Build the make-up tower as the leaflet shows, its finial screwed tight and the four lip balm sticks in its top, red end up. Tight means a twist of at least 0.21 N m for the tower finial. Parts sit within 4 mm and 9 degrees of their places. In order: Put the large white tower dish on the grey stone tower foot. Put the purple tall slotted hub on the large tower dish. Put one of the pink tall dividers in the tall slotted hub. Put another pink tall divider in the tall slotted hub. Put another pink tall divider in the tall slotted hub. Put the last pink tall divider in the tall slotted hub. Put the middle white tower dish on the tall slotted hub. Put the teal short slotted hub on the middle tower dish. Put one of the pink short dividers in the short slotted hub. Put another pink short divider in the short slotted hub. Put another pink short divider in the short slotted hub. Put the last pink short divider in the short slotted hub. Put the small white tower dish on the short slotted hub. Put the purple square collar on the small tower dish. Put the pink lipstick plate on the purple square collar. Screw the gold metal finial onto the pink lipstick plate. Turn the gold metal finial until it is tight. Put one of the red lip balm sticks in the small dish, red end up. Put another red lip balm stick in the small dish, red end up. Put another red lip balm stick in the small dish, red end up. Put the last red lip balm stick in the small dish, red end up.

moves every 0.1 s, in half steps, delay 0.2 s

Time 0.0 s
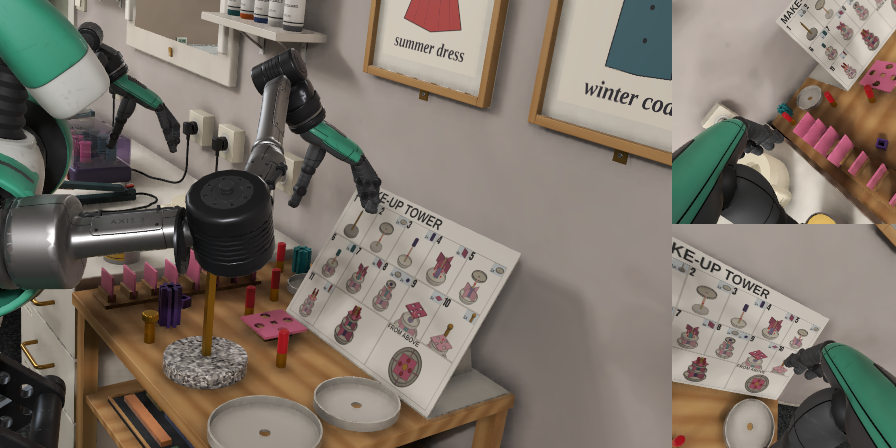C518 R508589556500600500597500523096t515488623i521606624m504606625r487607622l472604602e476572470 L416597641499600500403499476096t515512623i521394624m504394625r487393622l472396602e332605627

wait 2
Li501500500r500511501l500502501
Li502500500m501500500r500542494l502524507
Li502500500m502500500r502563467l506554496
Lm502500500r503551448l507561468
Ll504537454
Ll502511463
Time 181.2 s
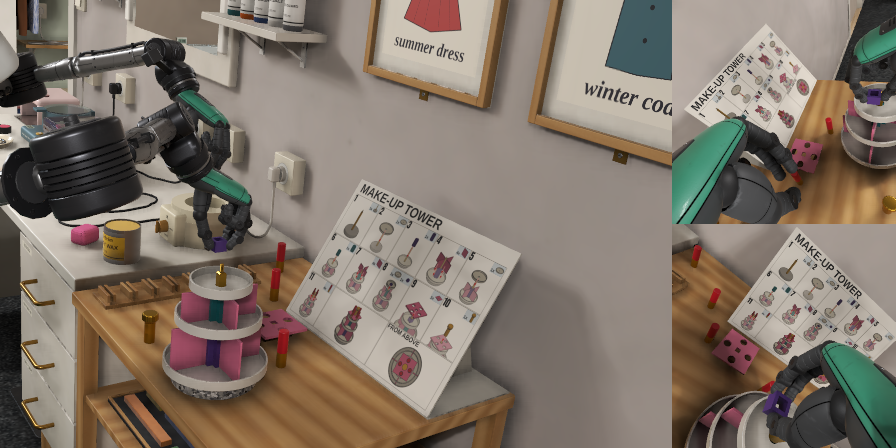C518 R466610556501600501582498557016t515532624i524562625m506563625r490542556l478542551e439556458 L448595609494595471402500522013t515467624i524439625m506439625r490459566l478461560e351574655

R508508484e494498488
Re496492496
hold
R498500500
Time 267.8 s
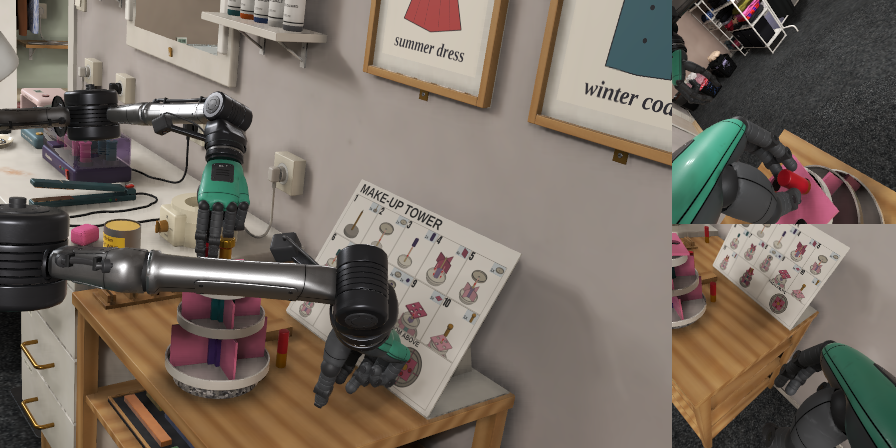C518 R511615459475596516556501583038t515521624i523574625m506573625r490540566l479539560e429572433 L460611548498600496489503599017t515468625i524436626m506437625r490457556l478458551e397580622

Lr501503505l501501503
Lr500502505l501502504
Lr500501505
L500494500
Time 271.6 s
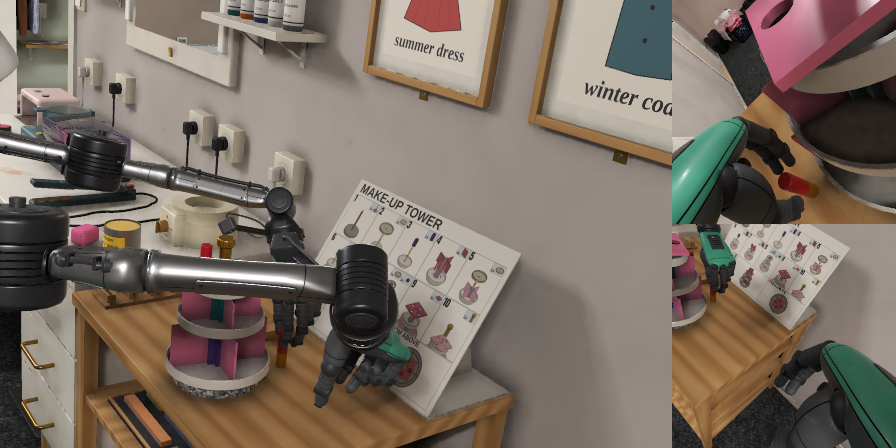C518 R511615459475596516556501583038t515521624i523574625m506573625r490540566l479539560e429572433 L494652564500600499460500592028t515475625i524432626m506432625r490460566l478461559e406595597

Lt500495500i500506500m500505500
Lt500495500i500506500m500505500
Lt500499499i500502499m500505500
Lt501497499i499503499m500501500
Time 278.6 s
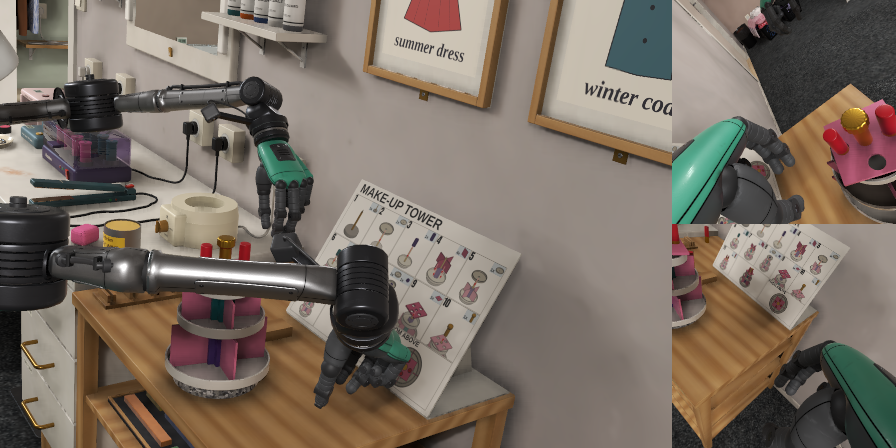C518 R511615459475596516556501583038t515521624i523574625m506573625r490540566l479539560e429572433 L485607570499600496444503583030t515475624i523430626m506430625r490460566l479461560e398575620

L478570577502470500500e452524563
L474572573504470500500e450522558
L474572573504470500500e453520549
L476570573502470500500e453520543
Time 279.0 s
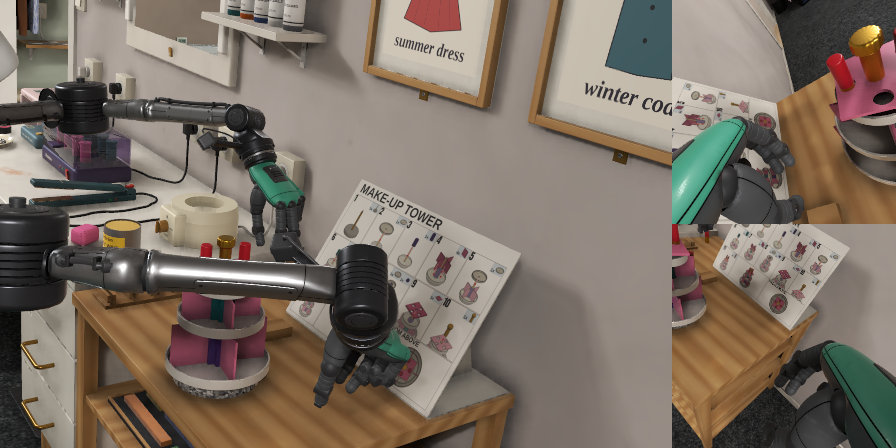C518 R511615459475596516556501583038t515521624i523574625m506573625r490540566l479539560e429572433 L483622586500600497426502568030t515475624i523430626m506430625r490460566l479461560e390579632

L476570571502472500500e457518537
L480558561502476500500
L483544547502480500500
L491524524
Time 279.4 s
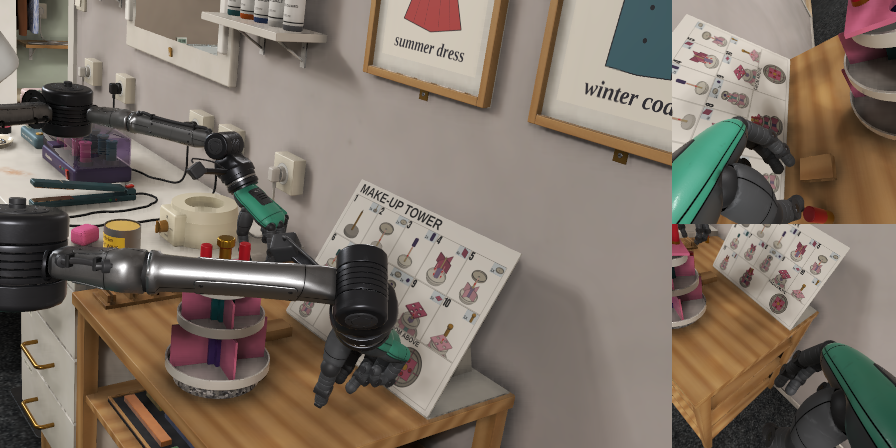C518 R511615459475596516556501583038t515521624i523574625m506573625r490540566l479539560e429572433 L478637601500600499414500550030t515475624i523430626m506430625r490460566l479461560e380583642

L496508508
hold
hold
L500516500
L500532500
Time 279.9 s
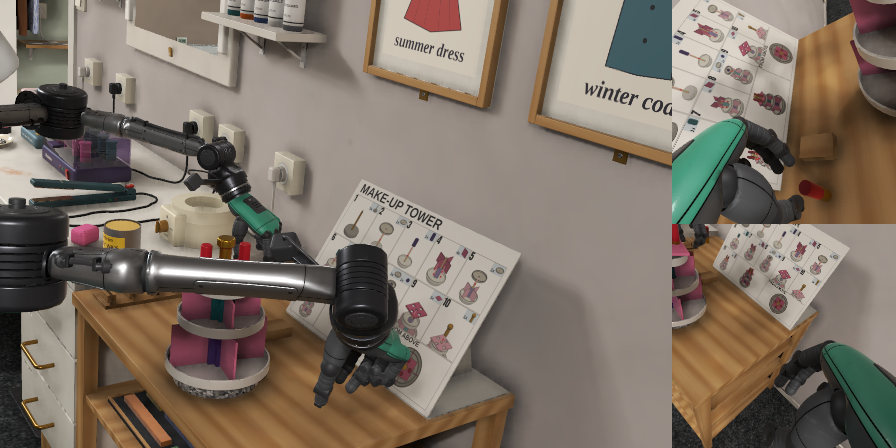C518 R511615459475596516556501583038t515521624i523574625m506573625r490540566l479539560e429572433 L476641606500600500410500544030t515475624i523430626m506430625r490460566l479461560e376585645

L500538500
L500532500
L500530500
L500528500
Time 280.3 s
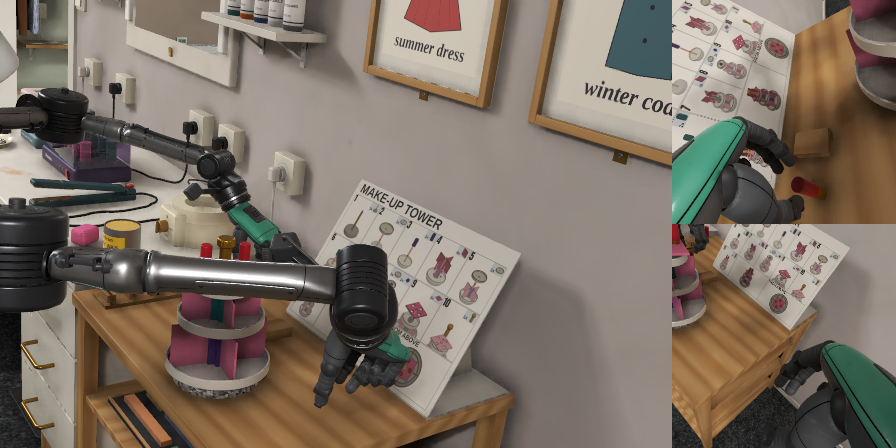C518 R511615459475596516556501583038t515521624i523574625m506573625r490540566l479539560e429572433 L476647606500600500410500544030t515475624i523430626m506430625r490460566l479461560e376588645

L500516500
hold
hold
Lt500497500i500505499m500502500
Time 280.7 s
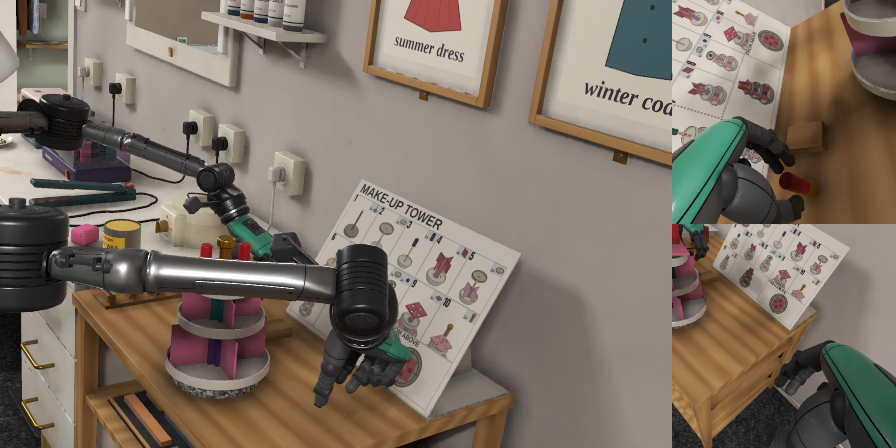C518 R511615459475596516556501583038t515521624i523574625m506573625r490540566l479539560e429572433 L476652606500600500410500544030t515475624i523430626m506430625r490460566l479461560e377590644

Lt500495500i500507499m500505500
Lt500495500i500506500
Lt500495500i500504500m500505500
Lt500496500i500504500m500505500
Lt500496500i500505500m500505500
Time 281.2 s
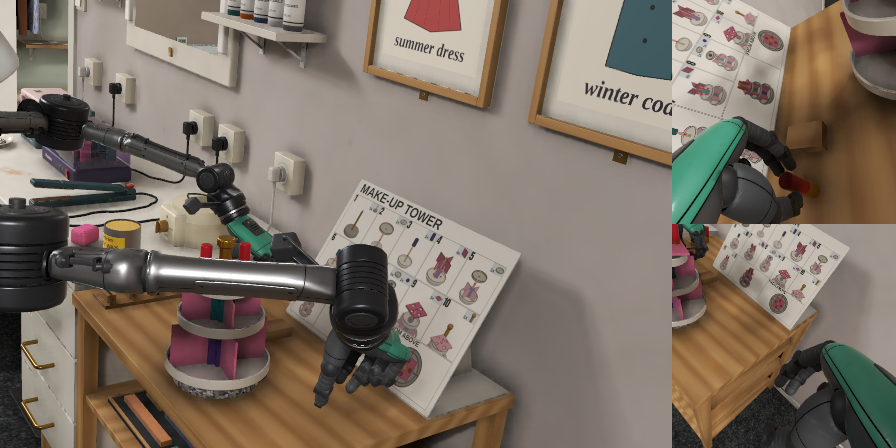C518 R511615459475596516556501583038t515521624i523574625m506573625r490540566l479539560e429572433 L476652606500600500410500544021t515471624i524436625m506434625r490460566l479461560e377590644

Lt500496500i500505500m500505500
Lt500500499i500499500m500505500
Lt500500499i500499499m500505500
Lt500497499i500503499m500500499
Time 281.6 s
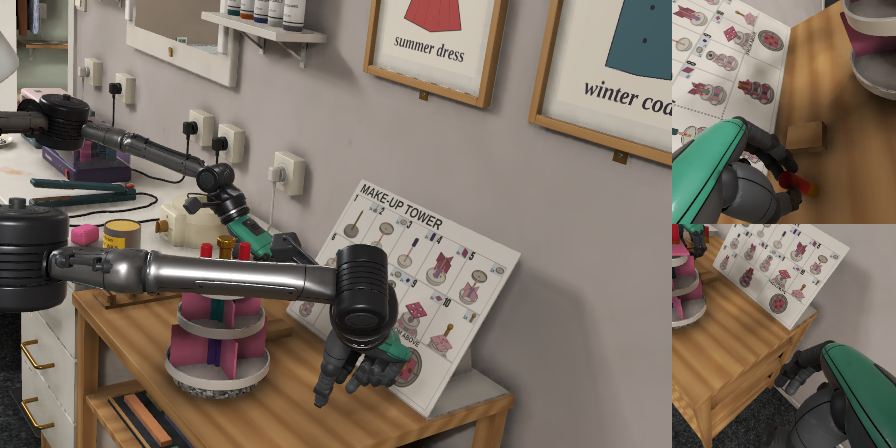C518 R511615459475596516556501583038t515521624i523574625m506573625r490540566l479539560e429572433 L476652606500600500410500544013t515468625i524440626m506440625r490460566l479461560e377590644

Lt500491498i499506499m500501499r500500499l500500499
Lt501488498i499506499m500501499r500500497l501500497
L500496498t501490498m500503499
L500476498i499506498r500500497l501500497
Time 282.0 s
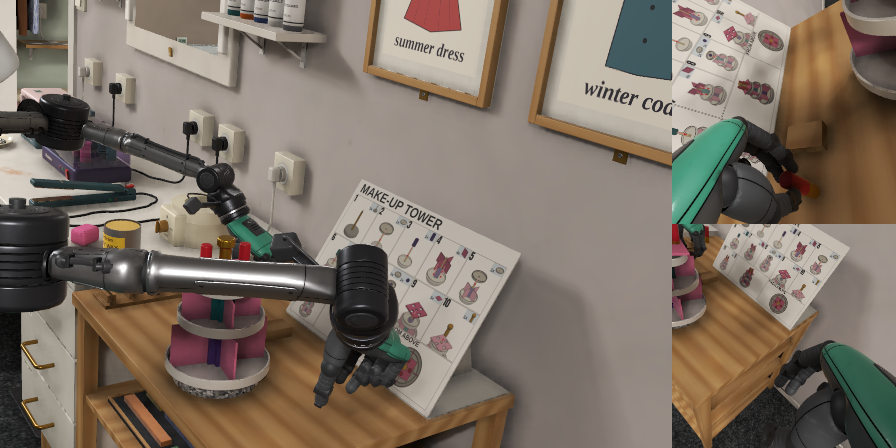C518 R511615459475596516556501583038t515521624i523574625m506573625r490540566l479539560e429572433 L476652606500600500410500544012t515468624i524441625m506442625r490460566l479461560e377590644

L502452494500498500500r500500497l501500497e502474500
L511432480500492500500e510462494
L521420463500488500500r500500497l500500498e522460485
L525416453500488502500r500499497l500500498e531460477
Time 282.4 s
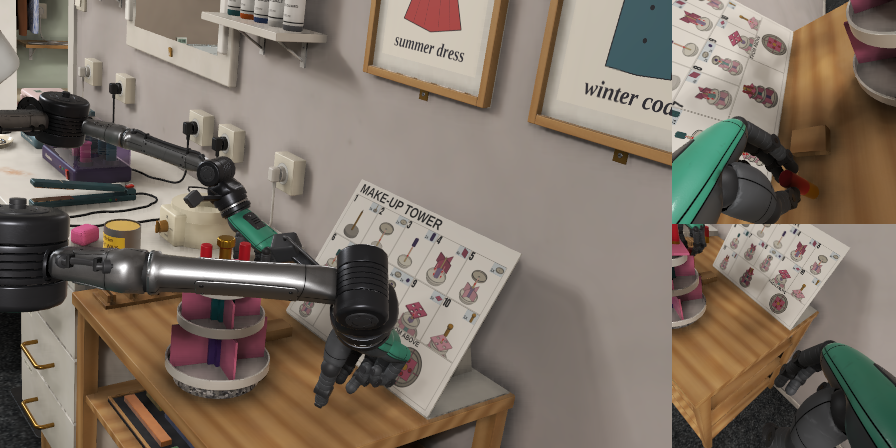C518 R511615459475596516556501583038t515521624i523574625m506573625r490540566l479539560e429572433 L477648606500600500410500544010t514467624i524441626m506442625r490460562l479461556e377588644

L528412449500486502500e529456473
L528410447500484500500e533454467
L526410447500484500500r500499499l500499499e533456463
L526412447500484500500e531454459
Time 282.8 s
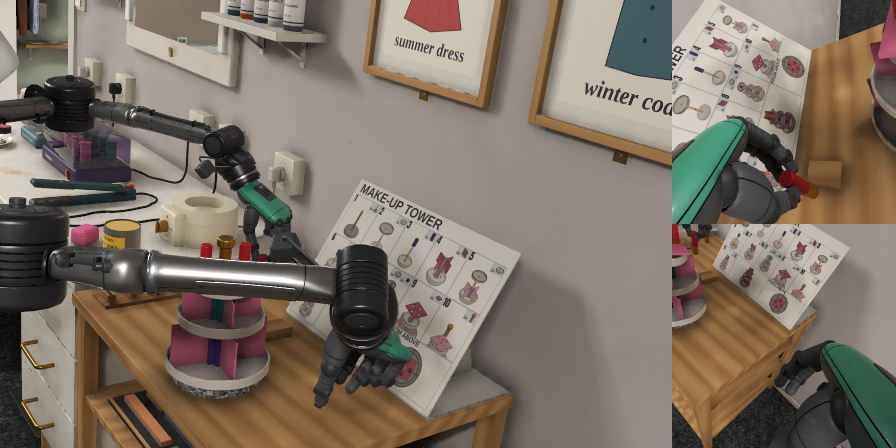C518 R511615459475596516556501583038t515521624i523574625m506573625r490540566l479539560e429572433 L482630597499600500406499535010t514467624i524441626m506442625r490460558l479461553e382579640

L526416443500486500500
L522424433500484498500t502492498r499499499l500499499
L518434421500482498500
L509450410500484500500
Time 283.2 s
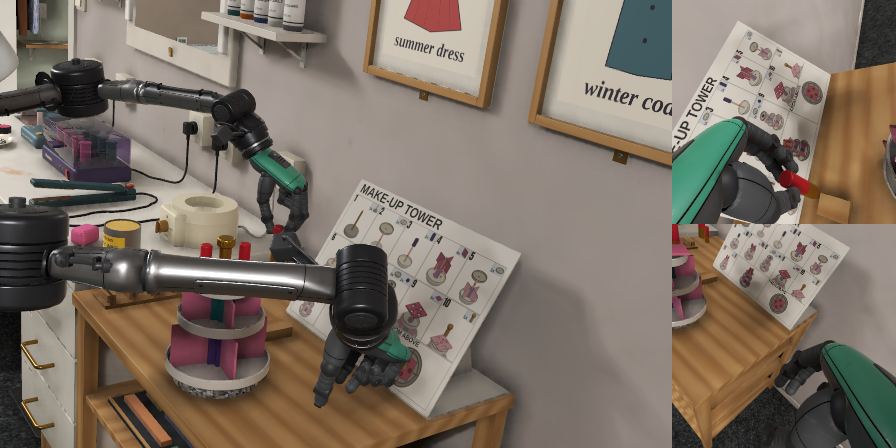C518 R511615459475596516556501583038t515521624i523574625m506573625r490540566l479539560e429572433 L487611585499600500403499524010t514467624i524441626m506442625r490459558l479460553e389569631

L503464400500484500500e528466435
L497482396500484500500e528468431
L493492396502484500500e522476433
L481498399502484498500e518482439
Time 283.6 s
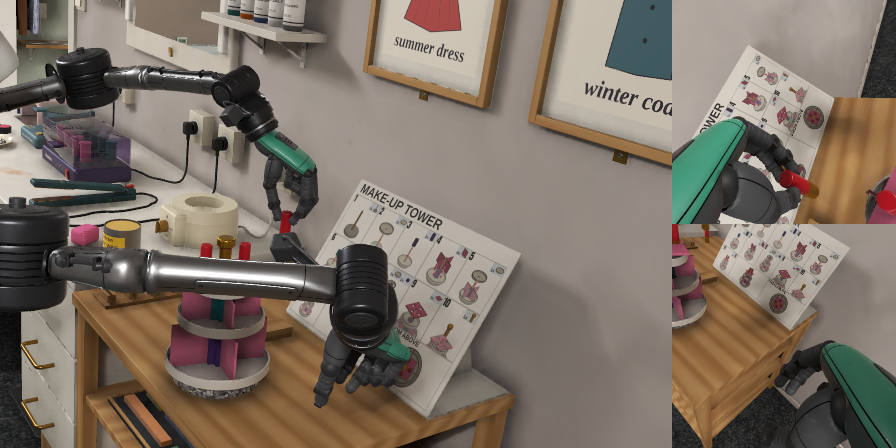C518 R511615459475596516556501583038t515521624i523574625m506573625r490540566l479539560e429572433 L490601566499600499401499512010t515467625i524441626m506442625r490458557l478459552e396562618

L465498407500484498500e509480454
L436498442500484500500t503490497i498507497r500499499l500499499e490472492
L415502477500484500500t503489497i498508497m499504498e481470521
L426514498498488500500t503488497e479480533
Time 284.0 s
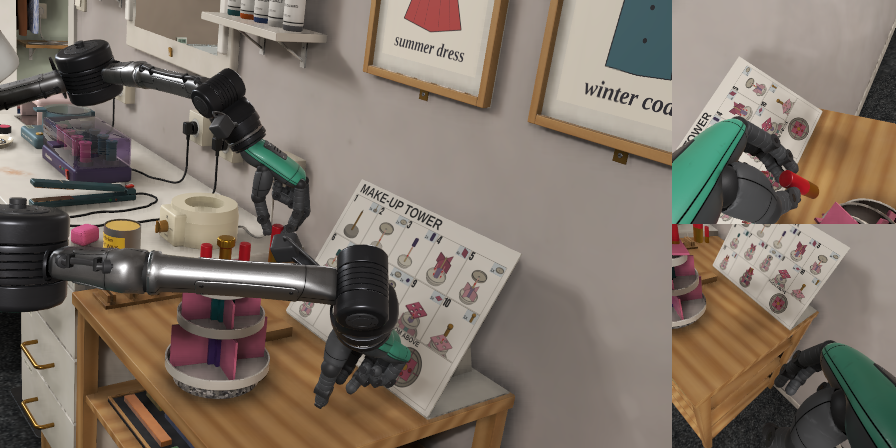C518 R511615459475596516556501583038t515521624i523574625m506573625r490540566l479539560e429572433 L486600545500600500400500500010t515467625i524441626m506442625r490458557l478459552e400557605

L452522505498492502500e489496524
L478518505e496500510
Lt502490497i499508498m500502499e500504504
Lt501492498i499507498m501501500
